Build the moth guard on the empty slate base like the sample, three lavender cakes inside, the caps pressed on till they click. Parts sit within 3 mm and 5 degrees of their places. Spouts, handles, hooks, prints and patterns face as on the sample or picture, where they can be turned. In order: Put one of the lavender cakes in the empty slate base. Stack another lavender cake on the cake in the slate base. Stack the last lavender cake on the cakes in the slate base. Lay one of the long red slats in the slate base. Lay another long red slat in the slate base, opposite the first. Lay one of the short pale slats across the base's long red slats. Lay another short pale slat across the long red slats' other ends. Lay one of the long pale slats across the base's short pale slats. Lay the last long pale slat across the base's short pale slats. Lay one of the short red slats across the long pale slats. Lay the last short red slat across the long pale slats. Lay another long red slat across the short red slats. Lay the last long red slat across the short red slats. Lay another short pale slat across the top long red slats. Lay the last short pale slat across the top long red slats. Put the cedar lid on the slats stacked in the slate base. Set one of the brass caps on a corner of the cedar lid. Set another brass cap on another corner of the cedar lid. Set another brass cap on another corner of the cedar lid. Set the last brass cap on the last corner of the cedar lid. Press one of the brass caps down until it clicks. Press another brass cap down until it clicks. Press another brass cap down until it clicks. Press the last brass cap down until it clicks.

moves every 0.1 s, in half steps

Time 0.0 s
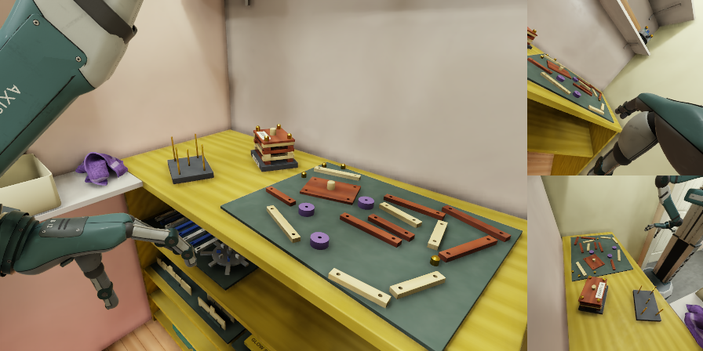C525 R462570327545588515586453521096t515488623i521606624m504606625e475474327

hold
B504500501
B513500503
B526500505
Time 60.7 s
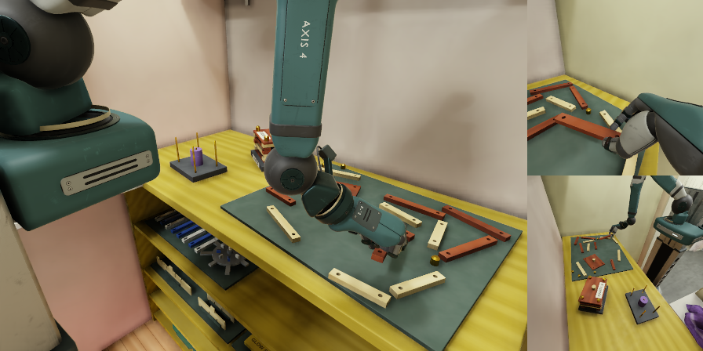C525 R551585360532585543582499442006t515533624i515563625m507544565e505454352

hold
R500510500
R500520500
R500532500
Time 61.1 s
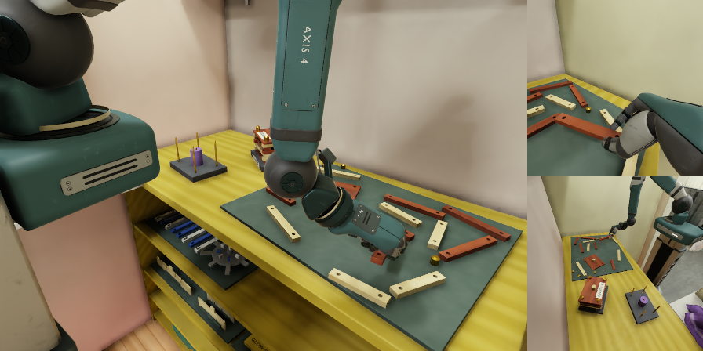C525 R551587360531585543581499442006t515533624i515563625m507544563e506456352

R502538501
R500542500
R500540500
R500532500
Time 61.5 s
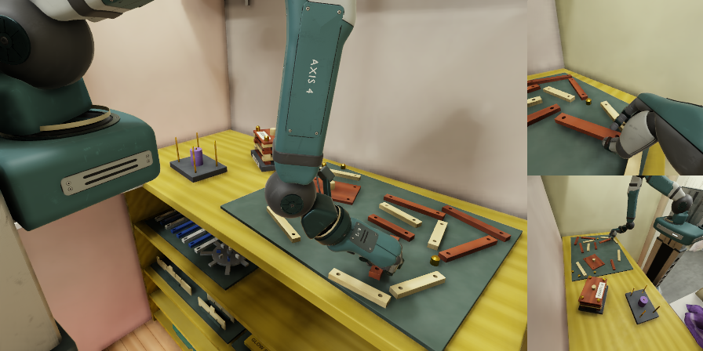C525 R551595360531585543582499442006t515533624i515563625m507544563e511465352

R500520500
R498510499
hold
hold
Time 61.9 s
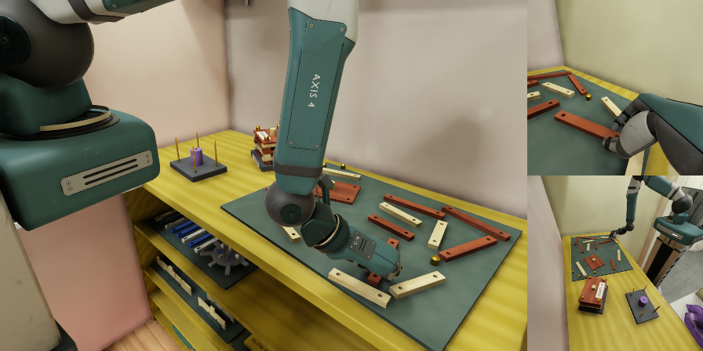C525 R551598360532585543582499442006t515533624i515563625m507544563e512468352

hold
Rt500504499i500496499
Rt500501500i500499500
Rt500498500i500502500
Rt500496500i500504500
Rt500489500i500509500m500500502
Rt500489500i500509500m500499506
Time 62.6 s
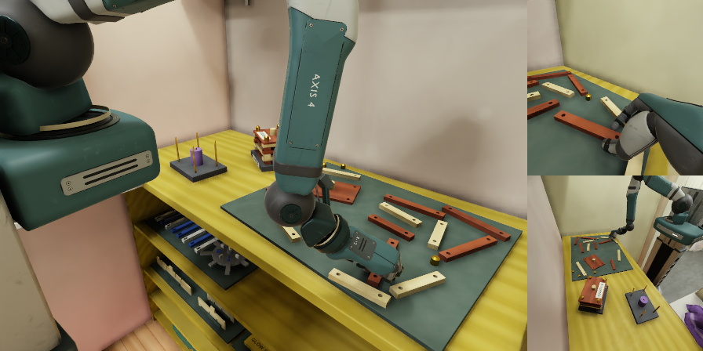C525 R551598360532585543582499442013t515528624i515567625m507544563e512468352

Rt500492500i500506500
Rm499500506
Rm499500506
hold
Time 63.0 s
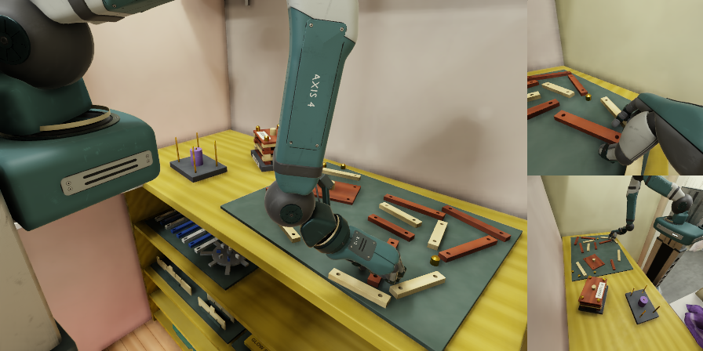C525 R551598360532585543582499442023t515520624i515573625m506544571e512468352

Rm500500502
Rm500500502
R500494500m500500501
R500482500
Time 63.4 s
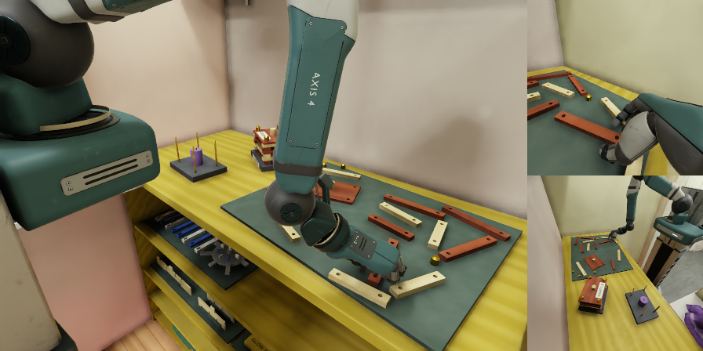C525 R551597360532585543582499442023t515520624i515573625m506543574e512467352

R505468504499498502500
R514458514499494508500
R523462524495490517500
R530480533493486523500
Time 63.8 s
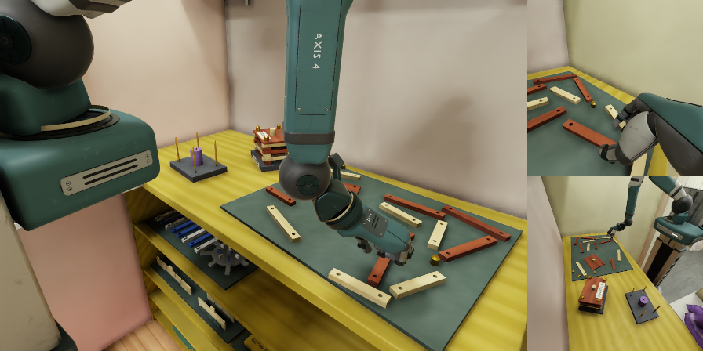C525 R554590364522588542584505446023t515520624i515573625m506543574e507458353

R535494542494484528500
R537498542493482529500
R537496542493482529500
R535498542494482528500
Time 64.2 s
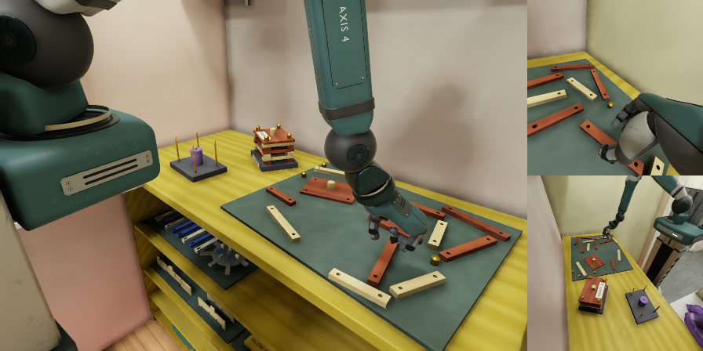C525 R560590373498592539588520457023t515520624i515573625m506543574e505454358

R533500541494482528500
R530500538492484525500
R524500531495488519500
R516498519497492512500
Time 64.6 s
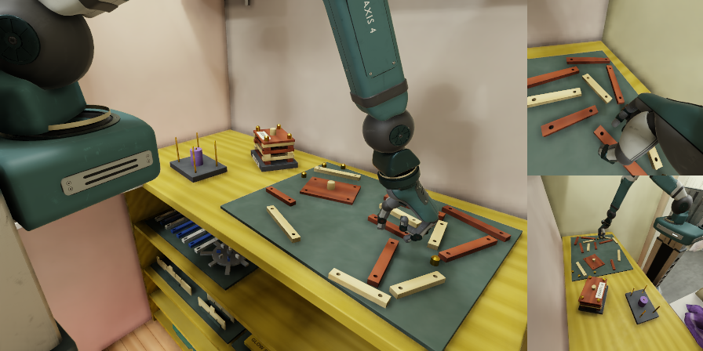C525 R566590380479592533588533465023t515520624i515573625m506543574e506456362

R508500512497496507500
R502500505499498504500
R501500503
R500500500
hold
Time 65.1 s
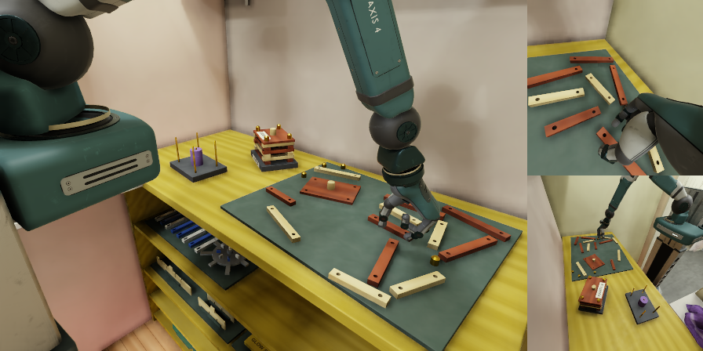C525 R566590381476592532588534466023t515520624i515573625m506543574e506457363

hold
R498512499
R496524499
R490528505500498500500
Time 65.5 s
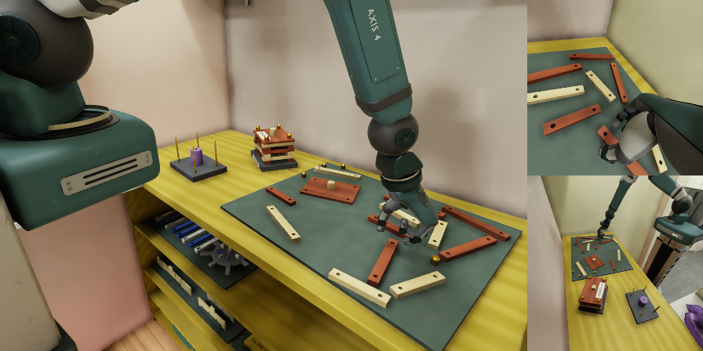C525 R566593381476592532588534466023t515520624i515573625m506543574e507459363

R482524512
R473514520500496500500
R472504521500494500500
R484492513
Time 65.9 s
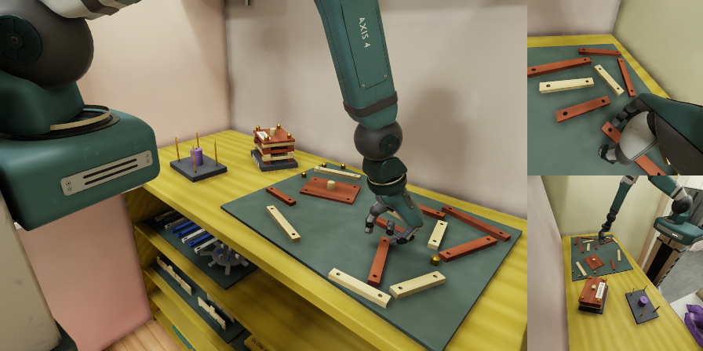C525 R560595384475592531589534469023t515520624i515573625m506543574e507460366

R496482500501500498500
R494470483501504492500
R484466464502508484500
R474480447503512475500
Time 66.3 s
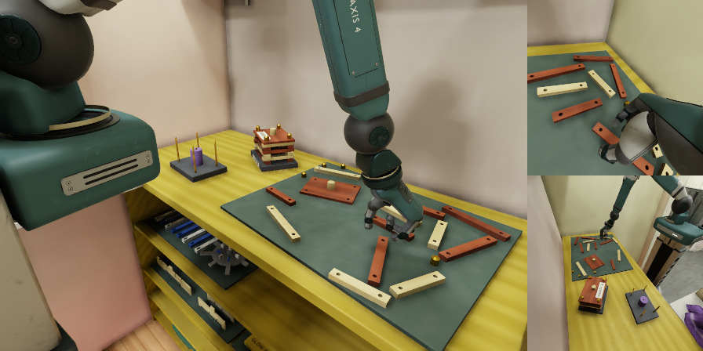C525 R559589379485593533590527466023t515520624i515573625m506543574e504454363

R466498437505516472500
R464506432503516469500
R466506433502516468500
R469506441502514473500
